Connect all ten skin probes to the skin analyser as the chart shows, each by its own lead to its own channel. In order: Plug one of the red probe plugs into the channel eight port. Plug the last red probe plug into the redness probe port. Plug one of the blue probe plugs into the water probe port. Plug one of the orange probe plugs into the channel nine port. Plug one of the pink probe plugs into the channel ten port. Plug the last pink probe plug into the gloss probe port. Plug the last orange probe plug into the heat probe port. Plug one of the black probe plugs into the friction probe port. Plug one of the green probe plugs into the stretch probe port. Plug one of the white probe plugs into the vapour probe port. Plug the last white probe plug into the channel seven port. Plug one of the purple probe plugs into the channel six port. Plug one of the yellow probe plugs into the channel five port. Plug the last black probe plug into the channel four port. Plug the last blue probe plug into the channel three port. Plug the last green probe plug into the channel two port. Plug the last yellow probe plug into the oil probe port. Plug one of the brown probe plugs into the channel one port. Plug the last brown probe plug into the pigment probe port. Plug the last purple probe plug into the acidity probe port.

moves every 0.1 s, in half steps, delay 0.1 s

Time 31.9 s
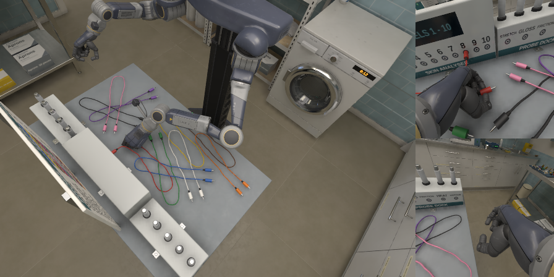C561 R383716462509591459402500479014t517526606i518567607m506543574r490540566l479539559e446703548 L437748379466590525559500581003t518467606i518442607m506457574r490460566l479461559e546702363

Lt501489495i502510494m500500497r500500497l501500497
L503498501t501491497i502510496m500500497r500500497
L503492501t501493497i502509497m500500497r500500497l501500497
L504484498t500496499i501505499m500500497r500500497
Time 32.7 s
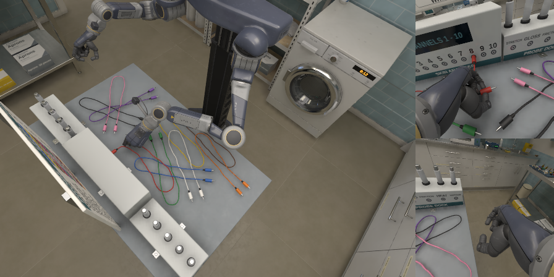C561 R383716462509591459402500479014t517526606i518567607m506543574r490540566l479539559e446702548 L441739373464591522551499586002t518466606i518443608m507457566r491460558l479461553e549699361

L556438438504466498500t501495497i501506497m500499498r499499498l500499498e532484488
L560446436504464498500t501494496i501507496m500499498l500499499e530482489
L556464438504464498500t501492496i502508496e530490494
L554482439502466499500t501491495i502509495m500499499r500498499l500499499e529498499
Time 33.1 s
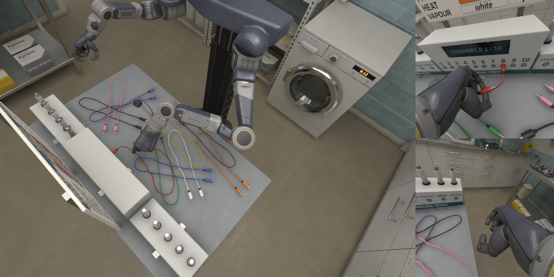C561 R383716462509591459402500479014t517526606i518567607m506543574r490540566l479539559e446702548 L452729361460590516530497595002t518466606i518443608m507456564r490460557l479460552e555697359

L554492439502464499500t501490495i502510494e530502501
L557498435504462498500t501494497i501507496m500499499l500499499e529504503
L559500434504462500500t500496498i500505498r500498499e528504506
L559500434504464500500i501505498e527502504
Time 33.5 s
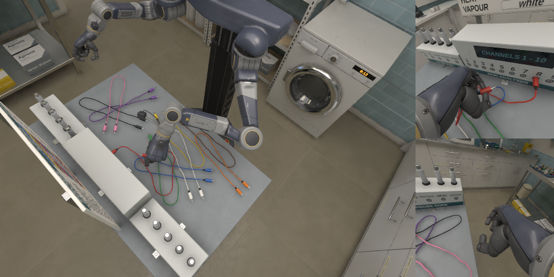C561 R383716462509591459402500479014t517526606i518567607m506543574r490540566l479539559e446703548 L464727347458590507503494600002t518466606i519443607m506455563r490458556l478459551e561697359

L556498438502464499500
L552498440502466499500
L552500440503466501500e518502504
L555500436503464501500e517498503
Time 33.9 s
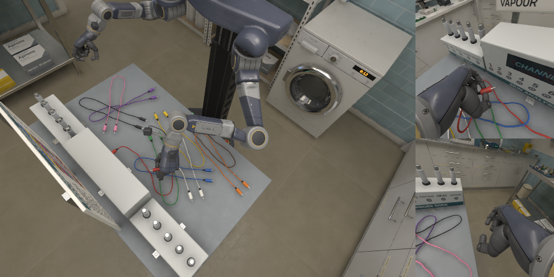C561 R383716462509591459402500479014t517526606i518567607m506543574r490540566l479539559e446703548 L475727333457590497476491597002t518466606i519442608m506455562r490456555l478458551e567698360

L556500438503464501500e512498501
L554500439503464501500e509498500
L554500439503464501500e507498501
L553502437503464501500e504498500
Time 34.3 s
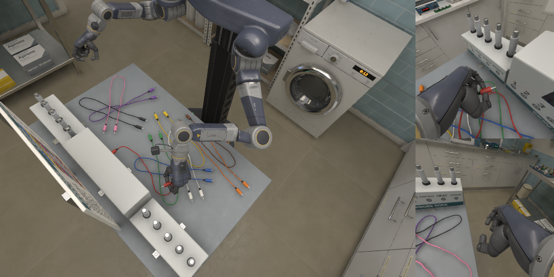C561 R383716462509591459402500479014t517526606i518567607m506543574r490540566l479539559e446702548 L489728317458590487448488585002t518466606i519442608m506455562r490456555l478458551e571697361

L554512439503464501500e503500501
L549520442501468502500e501502502
L534526456501476502500e496504502
L517528471501484502500e492506502
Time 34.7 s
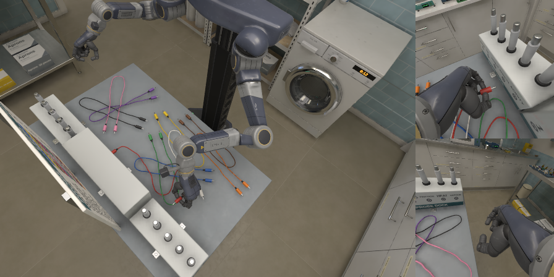C561 R383716462509591459402500479014t517526606i518567607m506543574r490540566l479539559e446702548 L498732304461590479430486570002t518466606i519442608m506455562r490456555l478458551e571698361

L503524485
L497518495
hold
hold
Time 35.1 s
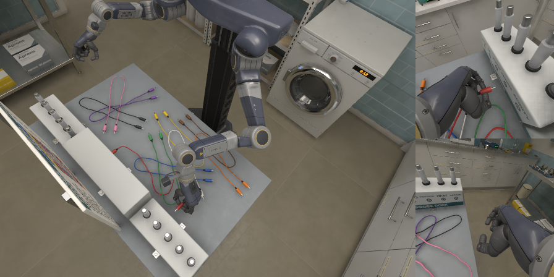C561 R383716462509591459402500479014t517526606i518567607m506543574r490540566l479539559e446702548 L498736302462590478428486568002t518466606i519442608m506455562r490456555l478458551e570699362

L501498502
hold
hold
hold
L501500502
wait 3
L492498493498496501500
L483498484
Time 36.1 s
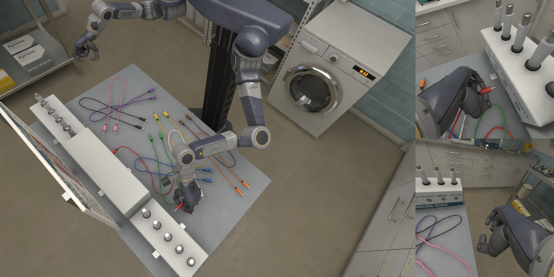C561 R383716462509591459402500479014t517526606i518567607m506543574r490540566l479539559e446702548 L498736301462590478428486568002t518466606i519442608m506455562r490456555l478458551e568699362

L482500482498496501500
L487500487
L490498489
L493498490
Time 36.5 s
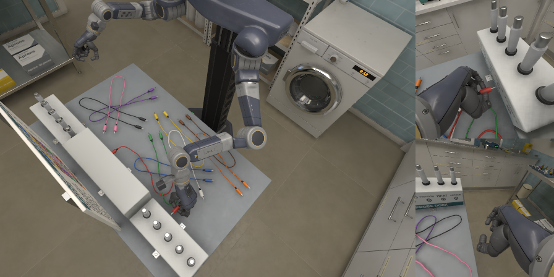C561 R383716462509591459402500479014t517526606i518567607m506543574r490540566l479539559e446702548 L494736298462589476426486566002t518466606i519442608m506455562r490456555l478458551e564698360

L494498492
L495498494500498500500
Lt501496498i501507496
Lt501494498i501508496
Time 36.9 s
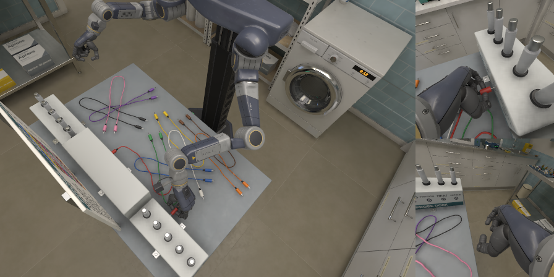C561 R383715462509591459402500479014t517526606i518567607m506543574r490540566l479539559e446702548 L493736296462589476425486565002t517466606i519442608m506455562r490456555l478458551e562697360

Lt502493497i502509495
Lt502492496i502510495
Lt502490495i502511494
L497498499500498500500t502487493i502513492m500500501r500500501
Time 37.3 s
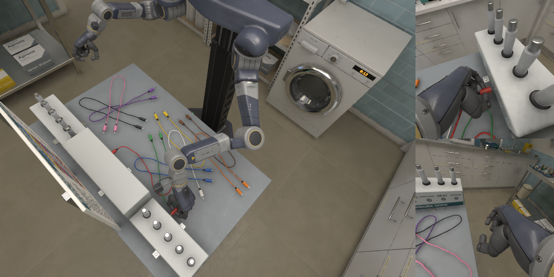C561 R383716462509591459402500479014t517526606i518567607m506543574r490540566l479539559e446702548 L493736296462589476425486565002t517466606i519443607m506455562r490456555l478458551e562697360

L494498496500494500500t503481489i504518488
L492498493498490501500i504518487
L490498494500488500500t503480488i503520486
L492496493500488500500i504520487e475486490
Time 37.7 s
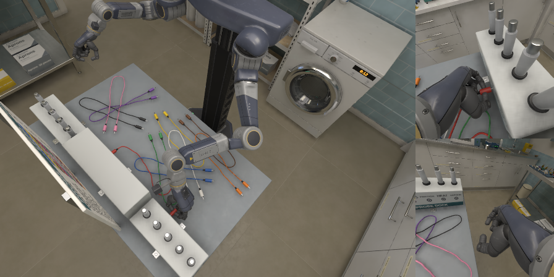C561 R383716462509591459402500479014t517526606i518567607m506543574r490540566l479539559e446702548 L492736295463589474422486562002t517465606i519443607m506455563r490456556l478458551e560697359

L491498491498488501500
L490498489498490501500
L490498489500492500500
L489496488500494500500
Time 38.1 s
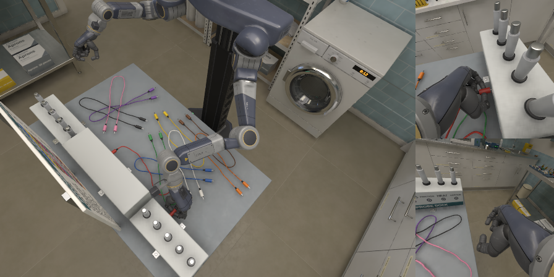C561 R383715462509591459402500479014t517526606i518567607m506543574r490540566l479539559e446702548 L492736295466589471417486554001t514465606i519443607m506455563r490456556l478458551e555695358

L490498489500496500500
L491496491498496501500t508480488m500500499
L490496489
L491498491498502501500
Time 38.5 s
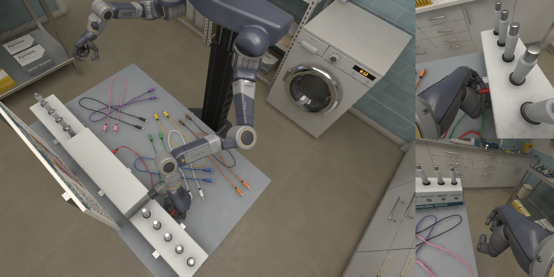C561 R383715462509591459402500479014t517526606i518567607m506543574r490540566l479539559e446702548 L491736294468590469415486550001t514465606i518443608m506455563r490456556l478458551e553694358

L495498494498506501500t506480488
L496498497500512500500
L501498502500518500500
L504498504500520500500
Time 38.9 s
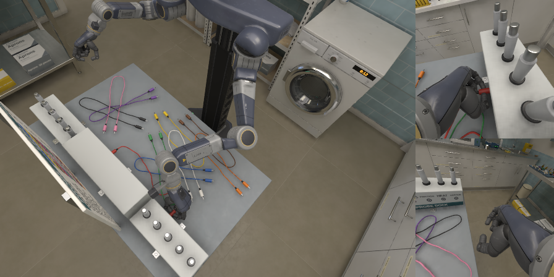C561 R383716462509591459402500479014t517526606i518567607m506543574r490540566l479539559e446702548 L491736294466589471418486555001t514465606i518443608m506455562r490456556l478458551e557695358

L503498505500514500500
hold
Lt504482489i504518488r499500499
Lt504480487i505520486
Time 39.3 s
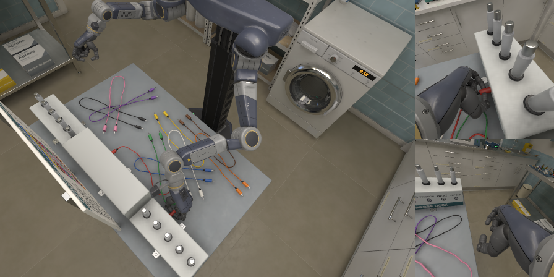C561 R383716462509591459402500479014t517526606i518567607m506543574r490540566l479539559e446702548 L491736294464589474422486562001t516465606i519443608m506455562r490457556l478458551e559696358

R503500501 Lt503484491i504515491
R507502496500494500500 Lt501494497i501506497r501500500
R514506488500488500500 Lt500501500i500499500
R526512476498480501500e499500498 Lt500502500i500498500
R537516463498472501500 Lt500504500i500497500
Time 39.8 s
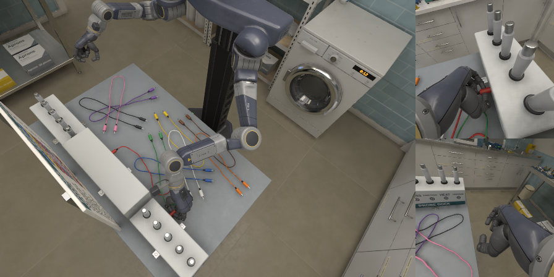C561 R385717460511591460404500473014t517526606i518567607m506543574r490540566l479539559e446703548 L491736294464589474422486562003t516466606i518441608m506455562r491457556l478458551e559696359

R542518459500466500500 Lt500504500i500497500
R543518456500466500500 L504496503t500504500i499495500m500501505r500503503l501502502
R544520455500464500500 L505486502t501501500i499495499m500501506r500502506l500502505
R546520454500464500500 L511474504500502500500t501500500i499497500m500500506r499501505l500501504
